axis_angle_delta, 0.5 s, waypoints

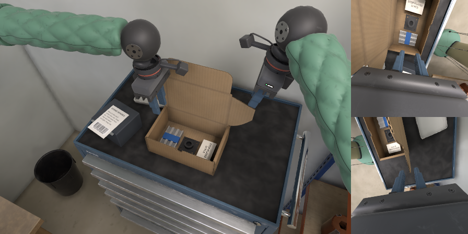R 857 -46 224, -5 20 -98, 96 27 0, 25. L 714 164 179, 3 -10 -99, -96 -26 0, 27. Base. Camera 404 -189 705, 45 43 -78, 64 -76 -5

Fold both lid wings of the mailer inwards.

right position: 0.1 -0.1 0.0
left position: 4.1 7.9 5.3; rotation: -0.97 -0.23 0.00 4.7; gripper: 2.4
